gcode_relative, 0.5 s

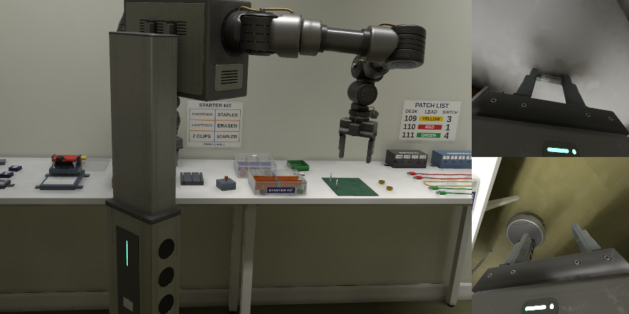R 441 -391 1033, 0 0 -100, 12 -99 0, 81. L 428 485 814, 0 0 -100, 96 -29 0, 50. Base. Camera -972 -1056 1431, 74 61 -27, 65 -76 4

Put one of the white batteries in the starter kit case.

T2 G91 G1 X3.8 Y-20.9 Z55.1 A-0.2 B0.0 C-1.2 S43.7
